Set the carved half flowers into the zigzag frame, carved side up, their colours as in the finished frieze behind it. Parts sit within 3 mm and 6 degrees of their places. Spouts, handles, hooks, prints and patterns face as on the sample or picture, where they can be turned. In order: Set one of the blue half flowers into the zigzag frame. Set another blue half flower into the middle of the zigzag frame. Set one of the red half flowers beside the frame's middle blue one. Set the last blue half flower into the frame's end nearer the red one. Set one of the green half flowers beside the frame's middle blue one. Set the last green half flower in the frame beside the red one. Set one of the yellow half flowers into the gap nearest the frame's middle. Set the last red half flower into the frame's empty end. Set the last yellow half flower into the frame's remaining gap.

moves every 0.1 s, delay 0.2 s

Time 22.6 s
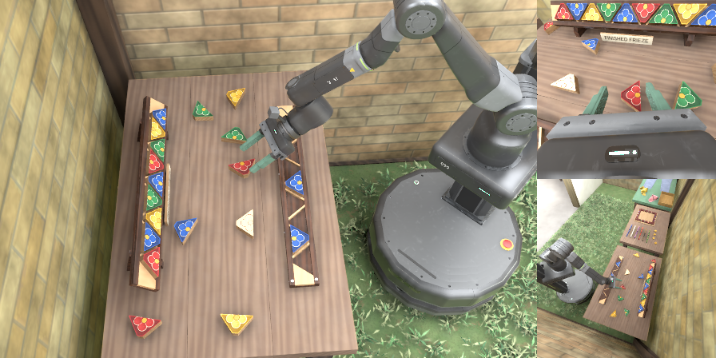C557 R480799461422555471465500594068e575687481

R500503500500501501500
hold
hold
R499505500
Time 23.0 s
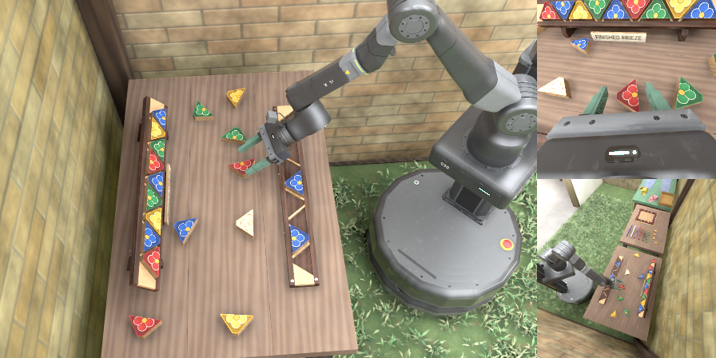C557 R478803462420554476471500596068e573689482

R497511499
R496516499
R496515499
R497511499
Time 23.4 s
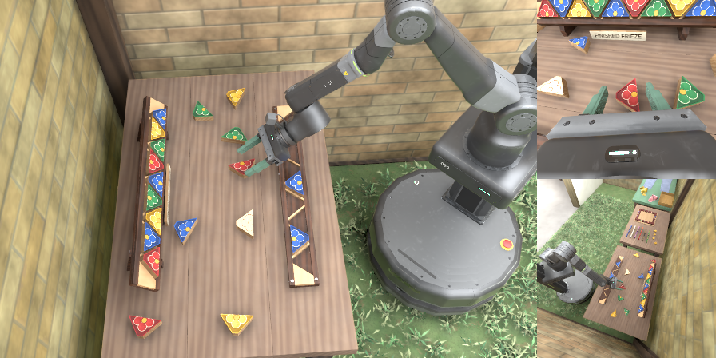C557 R477806462420555476471500596068e570692482

R499507499
hold
hold
hold
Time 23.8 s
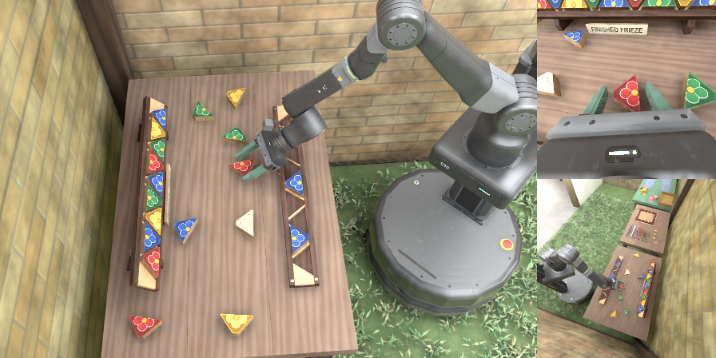C557 R476810462420554476471500596068e568696482

R501500500500500500465
hold
hold
hold
hold
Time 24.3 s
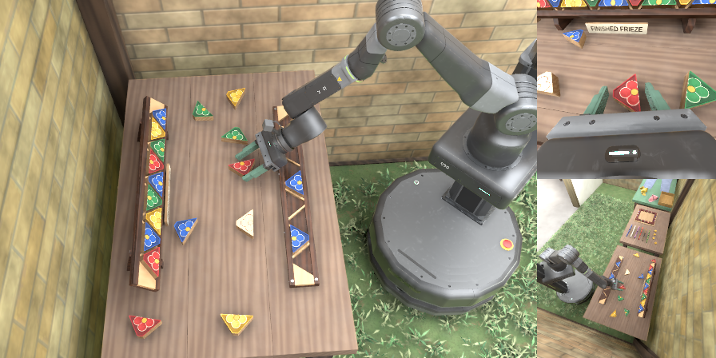C557 R476811462420554476471500596055e568696482

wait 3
R501491499
R502482499500499500500
R505473499500496501500
R509471499501492501500
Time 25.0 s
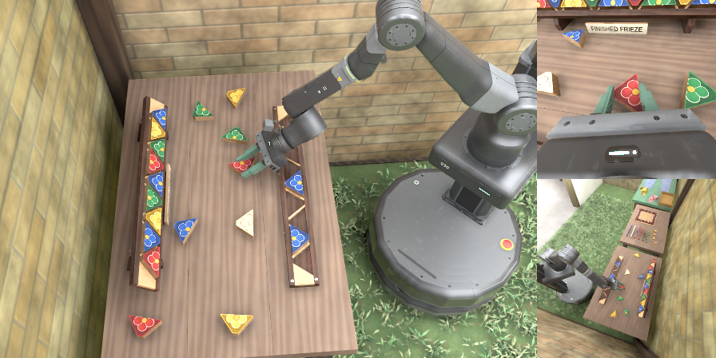C557 R476809462420554476471500596043e568695482

R515476499501487502500
R519486499501483502500
R520494499500481502500
R521497499500480502500
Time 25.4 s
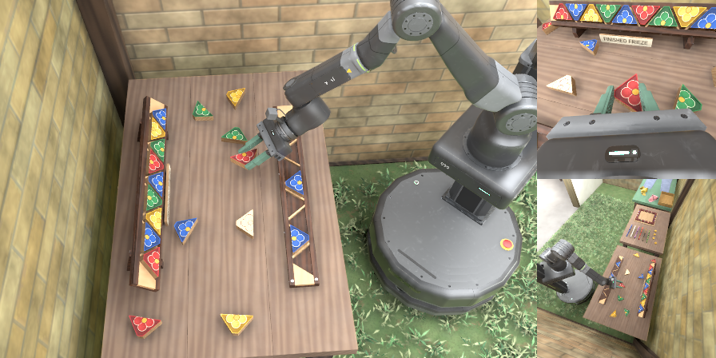C557 R480798461423553465457498590043e576686483

R521498499500480502500
R520499499500480502500
R520499498500480501500
R520499499500480501500
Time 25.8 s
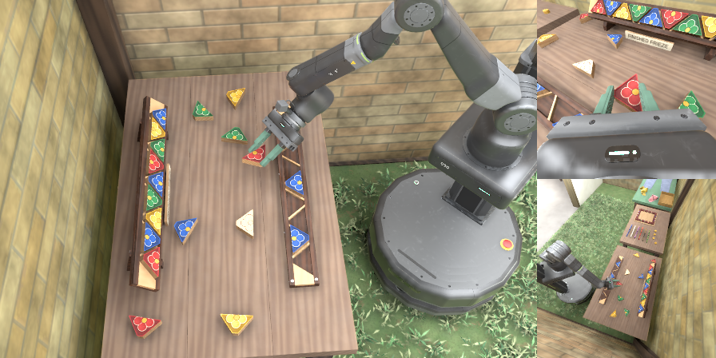C557 R489797461435551444433496574043e576686488

R519499499500480501500
R519500499500480500500
R519500499500480499500
R518501499500480499500
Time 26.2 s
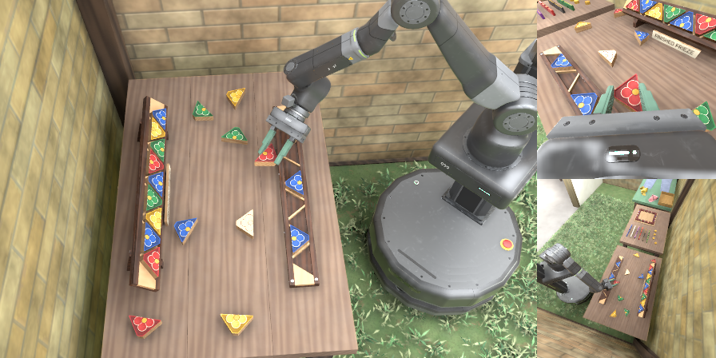C557 R496797461451550429416495555043e575688491

R517500498501480499500
R518501498501480499500
R518501498501480498500
R517503499502481498500
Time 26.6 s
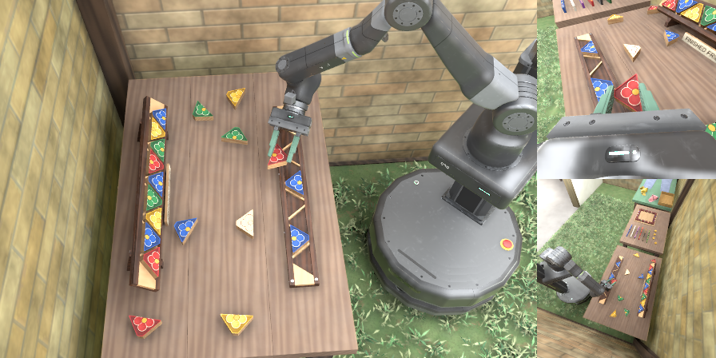C557 R504797461474551418404496528043e573691492

R514505499502484498500
R511507499501487498500
R507507500501492499500
R505507499501496500500
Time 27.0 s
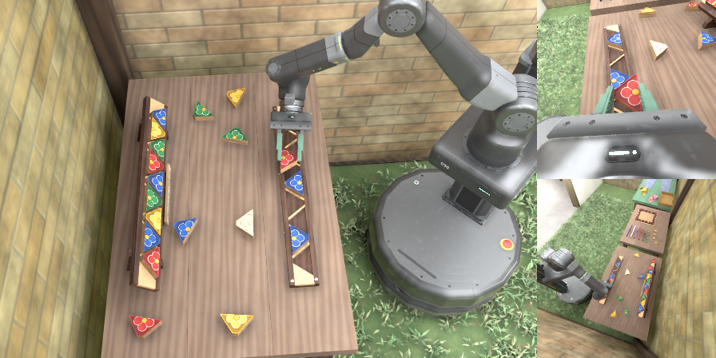C557 R511799460501554416400499499043e568696491

R503504499500498500500
hold
hold
hold
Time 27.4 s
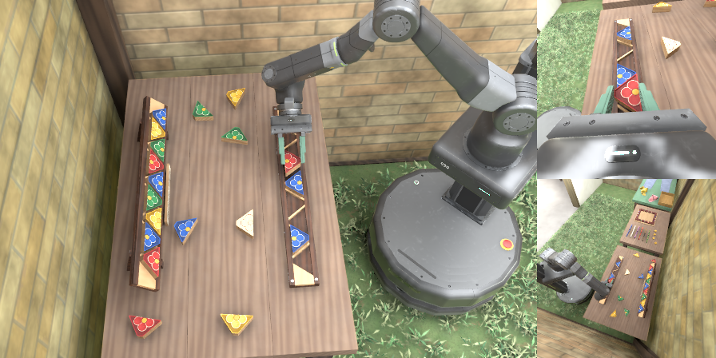C557 R513802460506554416400500493043e567698491

R500505500
R500510499
R500512499
R501511499
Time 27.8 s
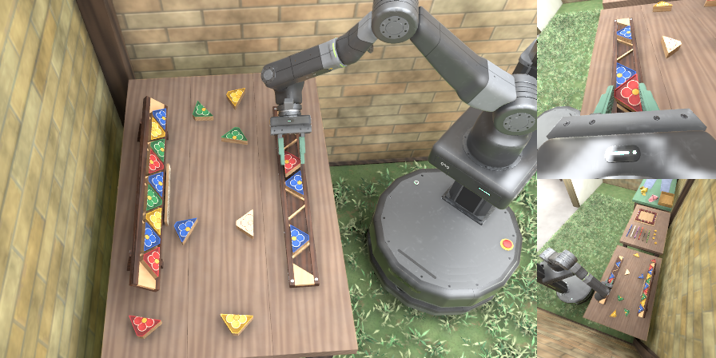C557 R512804460506554416400500492043e566699491

R501508500
R501506500
hold
hold
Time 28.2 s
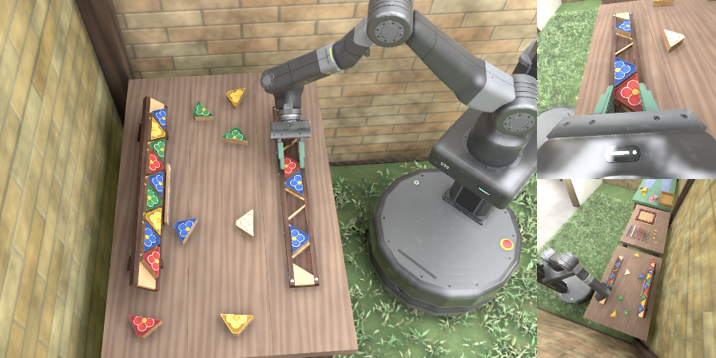C557 R512808460506554416400500492043e564702491

hold
R501500499501500500512
hold
hold
R501500500
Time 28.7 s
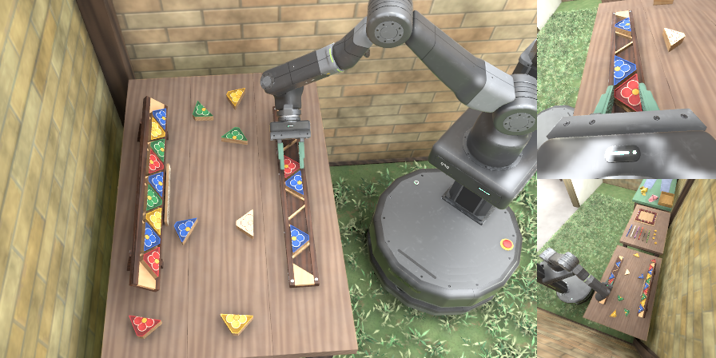C557 R512808460506555417400500492045e564702491

hold
hold
R501496500500500501513
R501490500
R501482500
